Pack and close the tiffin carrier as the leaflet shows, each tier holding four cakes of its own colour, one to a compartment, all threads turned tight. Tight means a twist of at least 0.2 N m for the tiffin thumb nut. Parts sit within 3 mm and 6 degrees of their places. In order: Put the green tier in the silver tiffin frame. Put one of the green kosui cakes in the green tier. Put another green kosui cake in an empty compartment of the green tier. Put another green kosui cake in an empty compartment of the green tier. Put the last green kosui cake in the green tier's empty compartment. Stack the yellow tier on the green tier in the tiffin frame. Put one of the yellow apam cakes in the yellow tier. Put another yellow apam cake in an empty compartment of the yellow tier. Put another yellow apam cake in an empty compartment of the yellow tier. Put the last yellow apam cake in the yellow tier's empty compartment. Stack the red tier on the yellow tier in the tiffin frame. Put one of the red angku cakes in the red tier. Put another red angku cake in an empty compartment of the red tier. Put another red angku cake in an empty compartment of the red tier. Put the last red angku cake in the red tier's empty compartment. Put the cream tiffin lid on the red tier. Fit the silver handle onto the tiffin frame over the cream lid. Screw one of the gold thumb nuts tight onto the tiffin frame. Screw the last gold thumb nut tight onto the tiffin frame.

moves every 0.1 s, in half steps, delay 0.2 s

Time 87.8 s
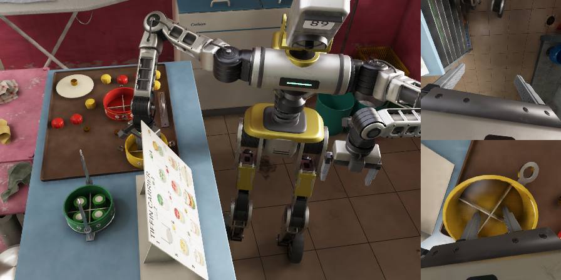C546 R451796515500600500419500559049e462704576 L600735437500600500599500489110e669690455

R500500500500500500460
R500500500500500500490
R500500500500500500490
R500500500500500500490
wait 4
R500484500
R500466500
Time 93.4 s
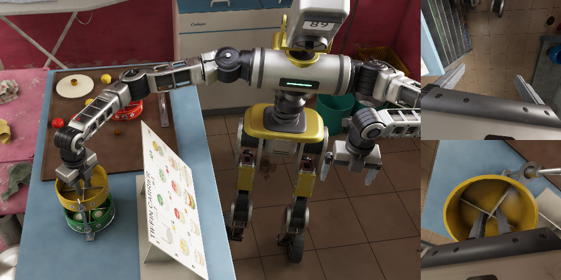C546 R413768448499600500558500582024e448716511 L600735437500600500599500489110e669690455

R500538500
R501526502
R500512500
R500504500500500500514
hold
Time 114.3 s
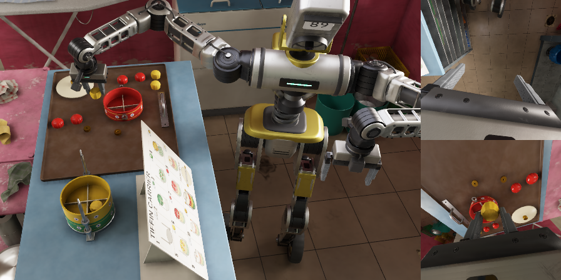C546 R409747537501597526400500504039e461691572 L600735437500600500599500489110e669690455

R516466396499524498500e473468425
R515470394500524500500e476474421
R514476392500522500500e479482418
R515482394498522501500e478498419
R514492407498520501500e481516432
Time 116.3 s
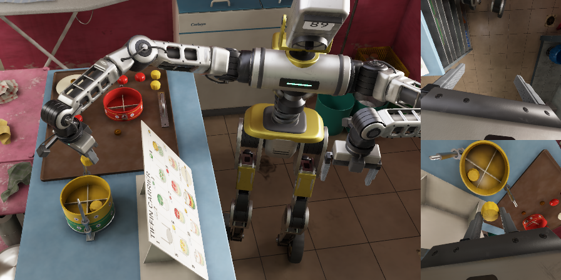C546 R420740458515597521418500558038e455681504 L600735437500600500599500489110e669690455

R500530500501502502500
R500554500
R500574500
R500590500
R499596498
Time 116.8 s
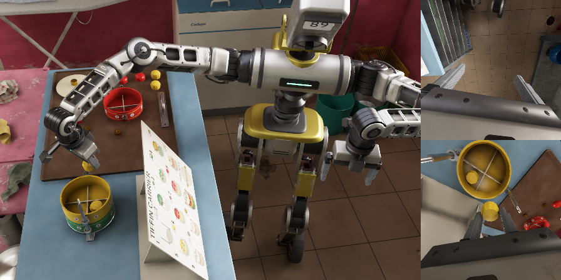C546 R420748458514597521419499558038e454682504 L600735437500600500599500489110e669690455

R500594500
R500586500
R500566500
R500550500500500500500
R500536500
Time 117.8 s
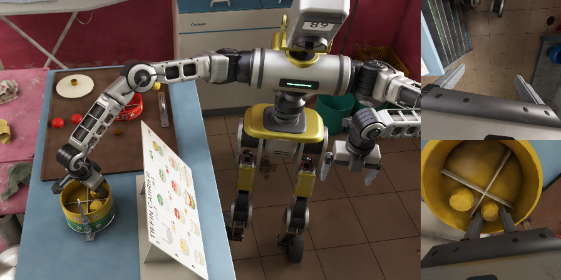C546 R420780458515597521419500558041e454696496 L600735437500600500599500489110e669690455

hold
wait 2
R501484502
R500462500
R500432500
R500410500
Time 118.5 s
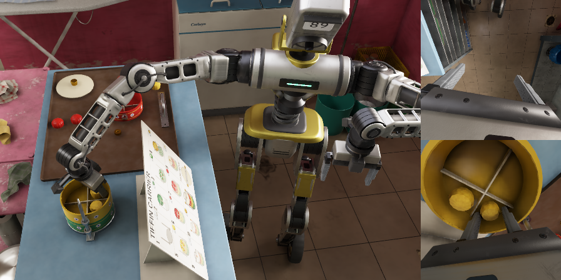C546 R420778458515597522419499558047e454695496 L600735437500600500599500489110e669690455

R501394502
R499388503
R493392515
R483406534
R467444564
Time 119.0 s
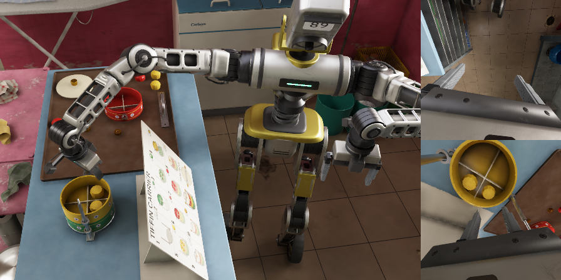C546 R420755458514597521419500558047e455683501 L600735437500600500599500489110e669690455

R455484585500498500509
R454514586494484502500
R459526573489470506500
R465530567488464509500
R468528563488464507500
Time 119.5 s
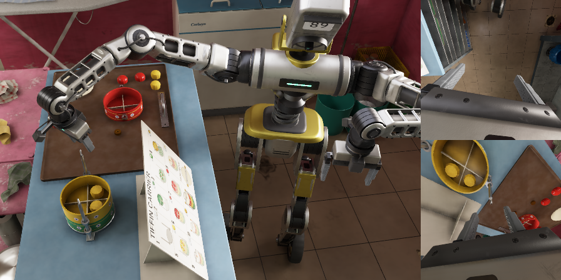C546 R411743475513597520416500555056e452679516 L599735437500600500599500489110e669691455

R474528561487464505500
R479526562485464506500
R486526563484464504500
R493524565485464501500
R502524566485464501500
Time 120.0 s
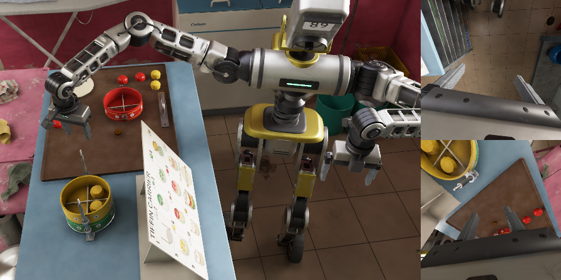C546 R403750491502600510403500524056e451681538 L600735437500600500599500489110e669691455

R506524566485466501500
R512524566485466499500
R519524566484464498500
R527522565484464498500
R531522565486464497500
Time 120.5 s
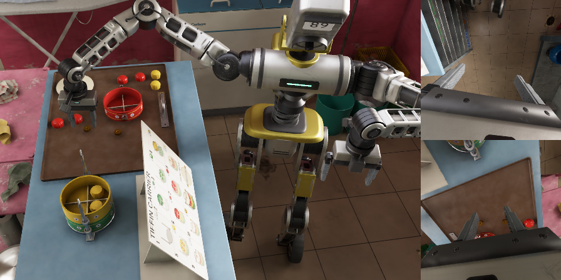C546 R404757509500600495400500492056e456678554 L600735437500600500599500489110e669691455

R536522566487464494500
R539522564487464494500
R541522563485464493500
R542520565486464492500
R540520566488464492500
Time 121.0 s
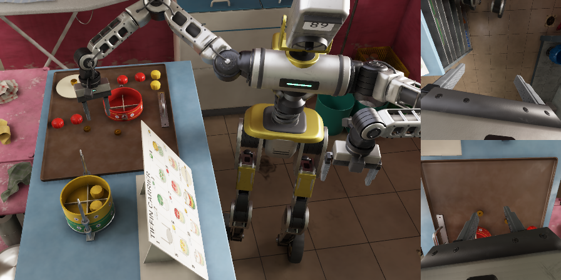C546 R412763526507598483409500460056e464679570 L600735437500600500599500489110e669691455

R540520566488464490500
R541522568489464489500
R541522568489462489500
R541520568489462489500
R542520570491464488500
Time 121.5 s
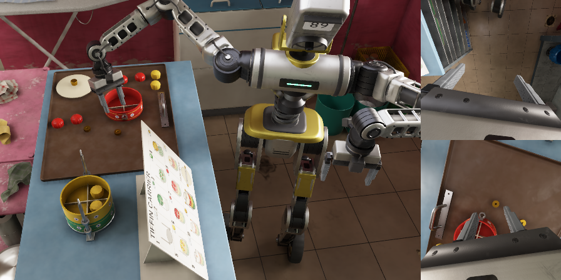C546 R423769544522594476427500432056e472686581 L600735437500600500599500489110e669691455

R541520568493466488500
R536518561493468488500
R528514545496476489500
R518510532497484493500
R508504516
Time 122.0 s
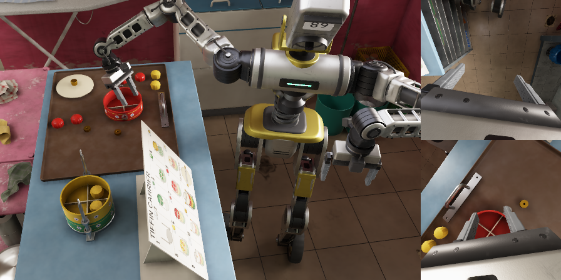C546 R434774561540589478452499412056e475692586 L600735437500600500599500489110e669691455

R502500506502496499500
R500500500
R499500498500500500500
R500500500
B500500499
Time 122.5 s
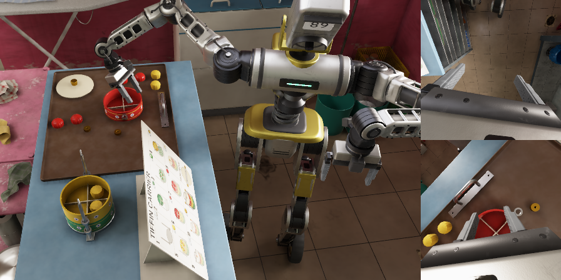C546 R436775565544587480459500409056e475693587 L600735437500600500599500489110e669690455

B500500497
B500500495
B500500493
B500500491
B500500489
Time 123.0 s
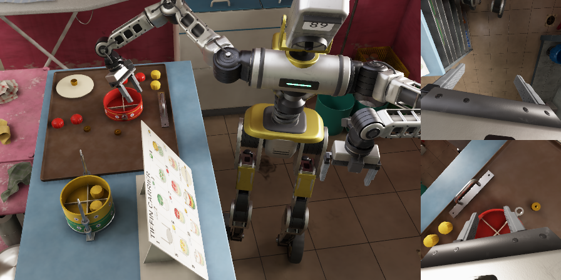C546 R437775567544587479458500409056e475693587 L599735437500600500599500488110e668690454

B500500487
B500500486
B500500485
B500500484
B500500483
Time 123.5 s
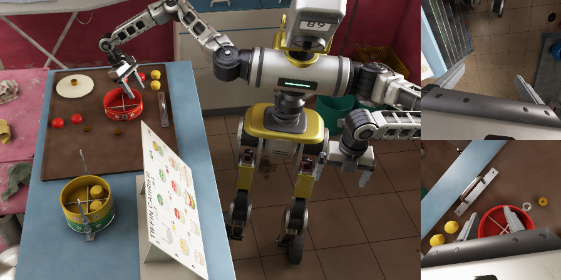C546 R438775572543587478454500411056e478693592 L595735436500600500599500484110e665690450

B500500483
B500500483
B500500483
B500500482
B500500483
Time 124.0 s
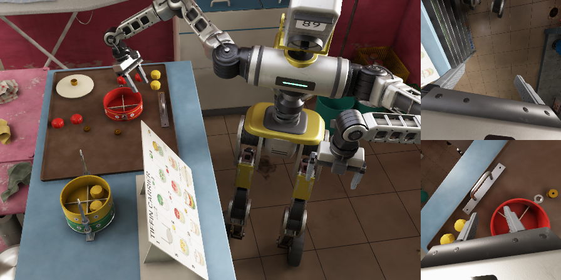C546 R441775581542587475449500414056e481693598 L589735435500600500597500478110e659690445

B500500484
B500500485
B500500486
B500500488
B500500489
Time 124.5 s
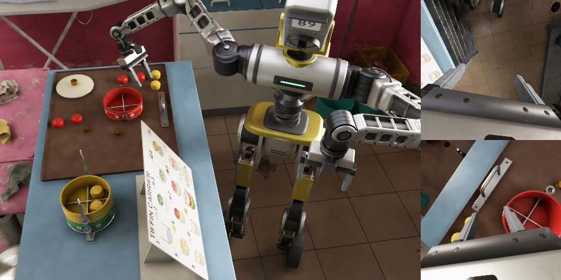C546 R444775589540587472444500417056e485693603 L582735434500600500596500472110e653690440

B500500491
B500500493
B500500495
B500500497
B500500498
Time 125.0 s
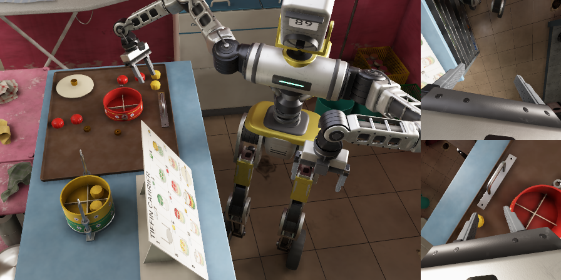C546 R446775594539587471441500420056e488693607 L579735434500600500595500468110e650690437

B500500497
B500500494
B500500490
B500500487
B500500485
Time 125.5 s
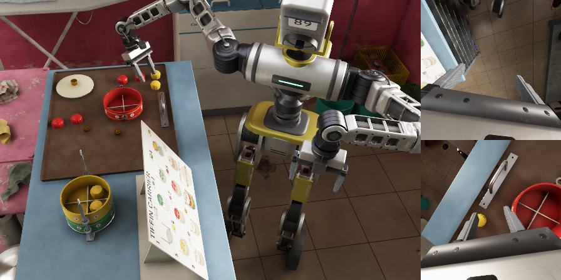C546 R447775596539587470439500420056e489693608 L577735434500600500594500467110e649690436

B500500485
B500500485
B500500485
B500500487
B500500490
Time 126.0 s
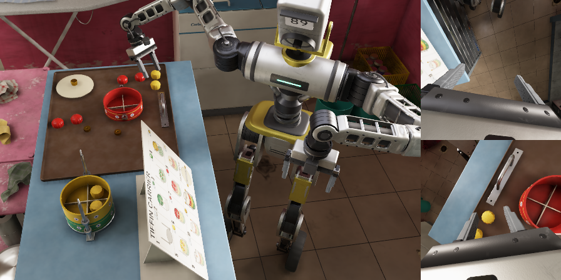C546 R450775603537587468435500424056e493693612 L572735434500600500592500462110e643690433

B500500495
hold
hold
R500512500
R499526498
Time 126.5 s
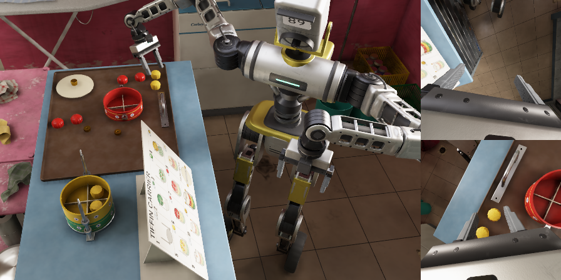C546 R452775606536587467433500426056e495693615 L569735434500600500591500459110e640690431

R499546498
R499558498
R501560497500498500500
R501556497500498500497
R499542498
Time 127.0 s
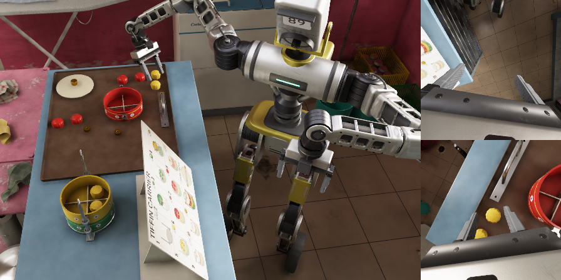C546 R452784606536587467433500426056e493698615 L569735434500600500591500459110e640690431

R500528500501500502497
R500514500
R500504500500500500497
hold
R500500500500500500497
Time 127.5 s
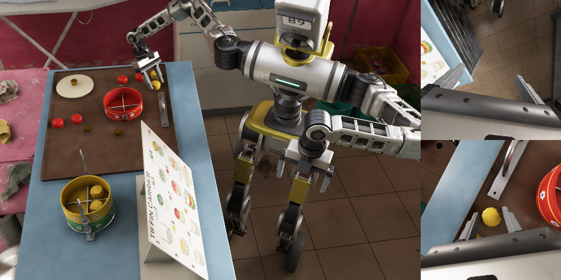C546 R452794606536587467434500425050e491704614 L569735434500600500591500459110e640690431

hold
R500500500500500500497
hold
R500500500500500500497
hold
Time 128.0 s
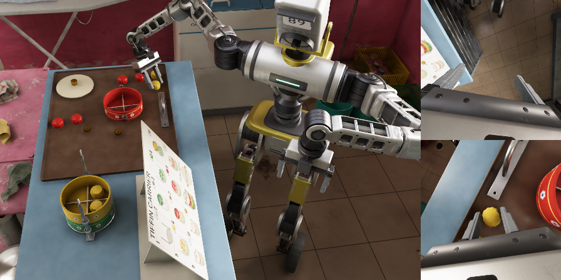C546 R452794606536587467434500425042e490704614 L569735434500600500591500459110e640690431

R500500500
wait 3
R500484500
R499464498500500500497
R500438494500500500496
R498420484500502500509
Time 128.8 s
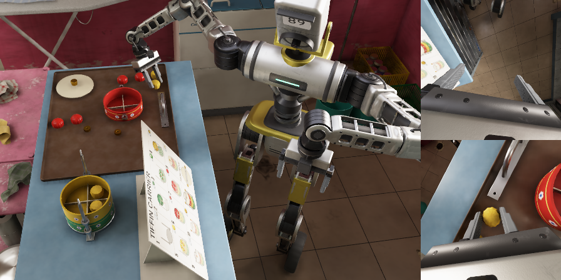C546 R452791606536587467434500425039e491703614 L569735434500600500591500459110e640690431

R494426455500504500497
R488444423499506498496
R485464399499514498509
R482478391500522500497
R481484389498528501496e491488493
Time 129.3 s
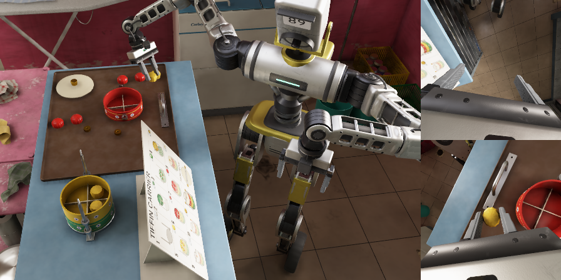C546 R450775594535587467431500427037e494692614 L569735434500600500591500459110e640690431

R481484389498528501509e486494492
R481484389498528501509
R481484389500528500500
R481484389499528498500
R480484392497528499500
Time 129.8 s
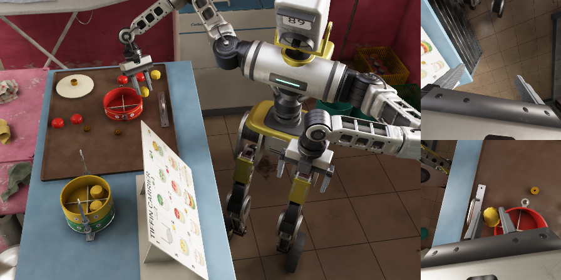C546 R445770564526588459416500446036e490687611 L569735434500600500591500459110e640690431

R480484392498528501500
R480482392500528500500
R482482391500526500500
R480484392498526501500
R480484392498528501500
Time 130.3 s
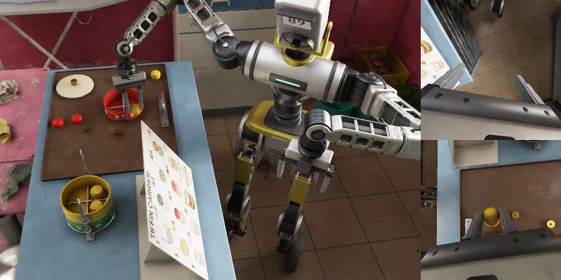C546 R440766535515588454405501469036e480684604 L569735434500600500591500459110e640690431

R480484392500528500500e450502453
R482484391500528500500e448508449
R480482392500528500500e448518447
R478482393498528501500e449526445
R478482393498528501500e448544443
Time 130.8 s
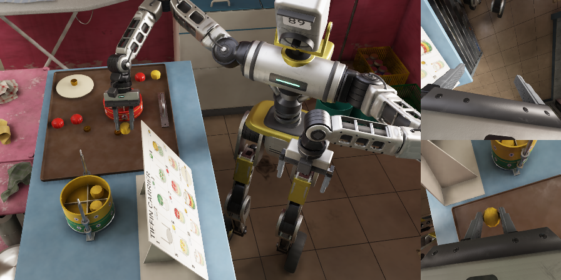C546 R435762506504588452400500493036e467684592 L569735434500600500591500459110e640691431

R475480394500528500500
R471476396500530500500
R465474402498530501500
R460470406499530503500
R454466408501528502500
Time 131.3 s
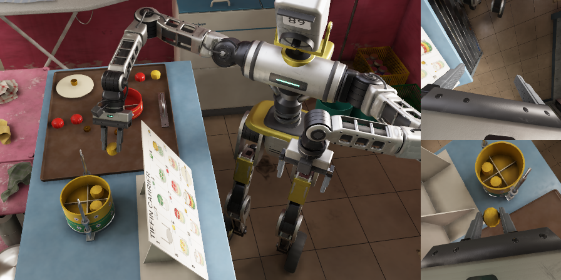C546 R429756478492588452402500518036e453701576 L569735434500600500591500459110e640690431

R454462406501528502500
R450458408501528502500
R447456411501528502500
R447456417499526503500
R451458422499522503500
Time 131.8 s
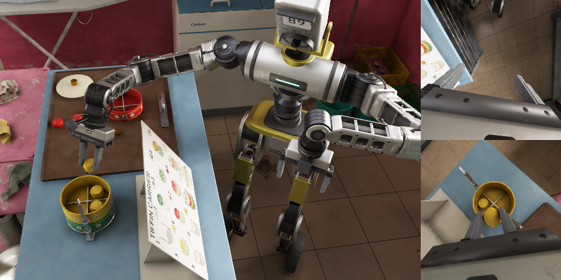C546 R416747454480588456410501543036e449727544 L569735434500600500591500459110e640690431

R461466442499518503500
R472476461499512503500
R482486481499506503500
hold
hold
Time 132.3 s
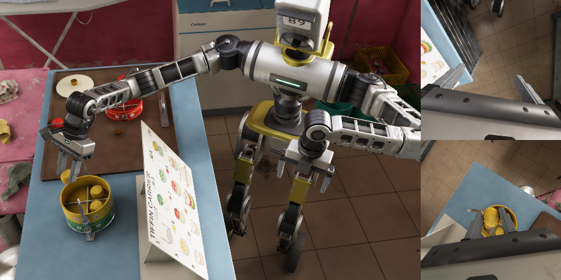C546 R407739438473588460418500557036e452721519 L569735434500600500591500459110e640690431

hold
R500500500
R500502500
R500512500
R498528501
R497552499
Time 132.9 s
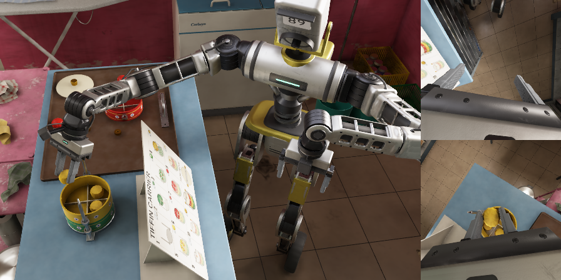C546 R406739438472587460418500558036e453720518 L569735434500600500591500459110e640690431

R497572499502500499500
R500588500
R500596500
R500596500
R500590500
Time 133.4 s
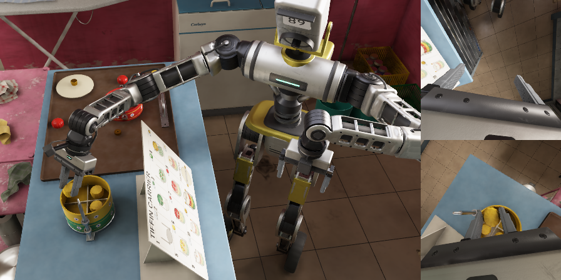C546 R406757438472588461418500558036e453726521 L569735434500600500591500459110e640690431

R500572500
R501554502
R500538500
R500530500
R500516500
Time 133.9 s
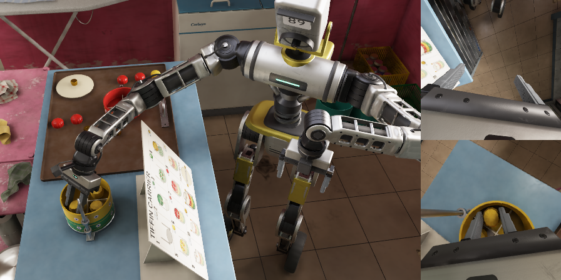C546 R406776438472588461418500558036e455734523 L569735434500600500591500459110e640690431

R501506502500502500511
hold
R500500500500500500500
hold
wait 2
R500482500
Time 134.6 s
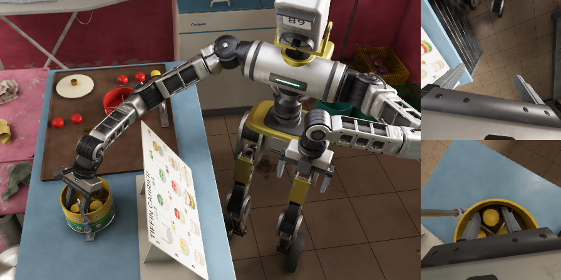C546 R406779438472588461419500558047e456736523 L569735434500600500591500459110e640690431

R500462500
R499432503
R499412509
R501404530
R502410555500500500509
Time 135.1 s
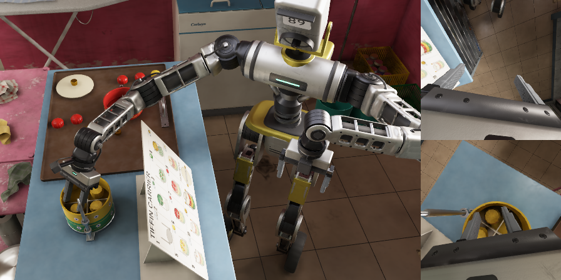C546 R406769438472588461418500558047e455733523 L569735434500600500591500459110e640690431

R501426581502500499500
R501446598503502497500
R502460606506506493500
R502464611512508491500
R502464613513510489500
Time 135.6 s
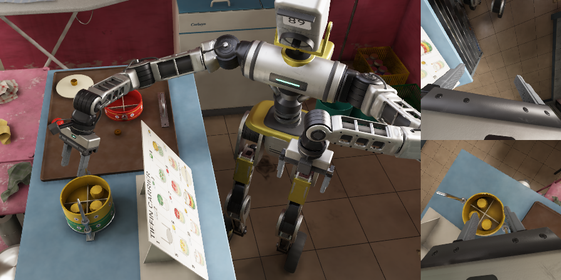C546 R406749457472588462419500559056e449726537 L569735434500600500591500459110e640690431

R504466612513512489500
R507470613513512489500
R510476616515512488500
R513488619514512486500
R517496618512512487500
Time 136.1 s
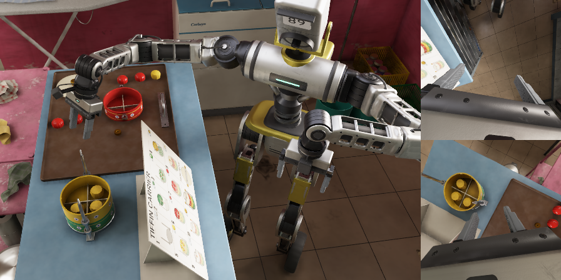C546 R407740486477594474425500567056e448717559 L569735434500600500591500459110e640690431

R523506616512512487500
R528516613512512487500
R532526612512512487500
R533532609512512487500
R536538606510512486500
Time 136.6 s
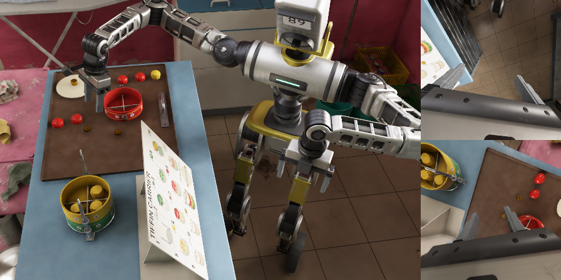C546 R413741517485598488433499575056e458693583 L569735434500600500591500459110e640690431

R535540604510512486500
R535538604510510488500e549478539
R535538604510510488500
R537538604510512486500
R537538604510512486500
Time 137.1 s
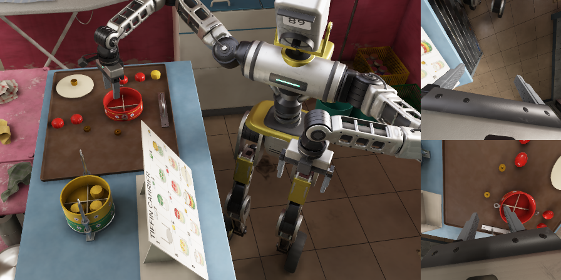C546 R422751545496600497441500581056e472681596 L569735434500600500591500459110e640691431

R537538604510510486500
R535538604510510486500
R535538604510512486500e529500521
R535538604508512486500
R537538604508510486500
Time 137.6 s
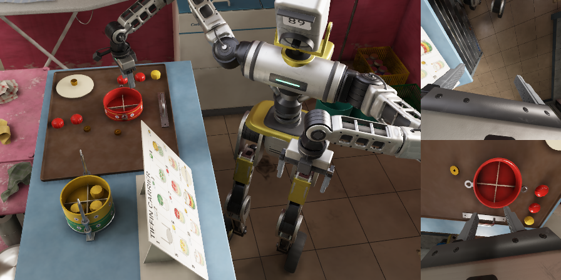C546 R432762573509599505450500587056e483677603 L569735434500600500591500459110e640691431

R537538602510510486500
R537538602508512486500e513510512
R537538602508512486500e509518514
R537536604508510486500e504522511
R536538600507510485500e499524509
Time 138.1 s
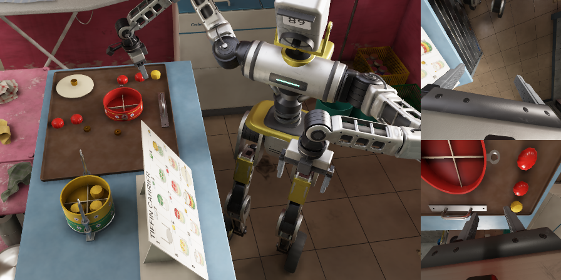C546 R442772600523597510460500592056e488679607 L569735434500600500591500459110e640690431

R532546590506510487500e490532508
R526554574505508490500e486540508
R516550547504504494500
R506540521
R500524506502500499500
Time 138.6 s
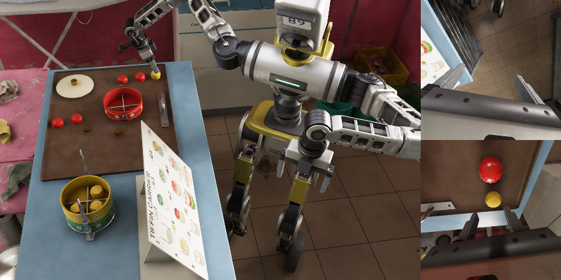C546 R451784624535593511468500595056e488687610 L569735434500600500591500459110e640691431

hold
hold
hold
hold
R502510499
R502522499500500500497
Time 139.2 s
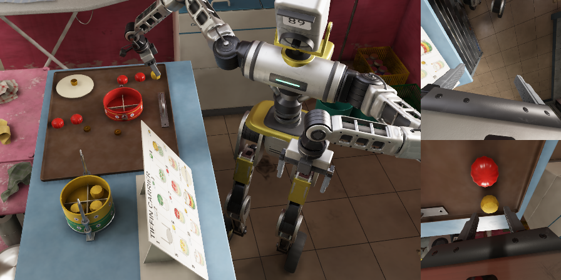C546 R451788625535593512468500595056e485690610 L569735434500600500591500459110e640691431

R500528500
R500524500500500500497
R500514500
R500504500500500500497
R500500500
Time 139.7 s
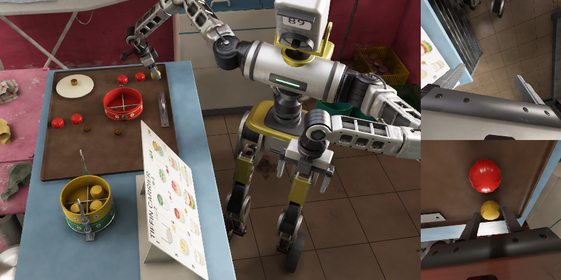C546 R451794625536593512468500595050e484693609 L569735434500600500591500459110e640691431

R500500500500500500497
hold
R500500500500500500497
hold
R500500500500500500497
